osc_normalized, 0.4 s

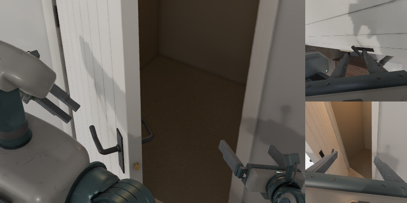R 468 -339 1135, 66 70 -28, 64 -72 -29, 128. L 388 179 1067, 12 -85 -51, 16 -49 86, 52. Camera -375 -600 2026, 64 41 -65, 54 -84 0

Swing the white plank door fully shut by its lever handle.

[0.002, 0.000, 0.001, 0.000, 0.000, 0.000, -1.00, -0.015, -0.168, -0.115, -0.231, 0.275, 0.097, 0.19]
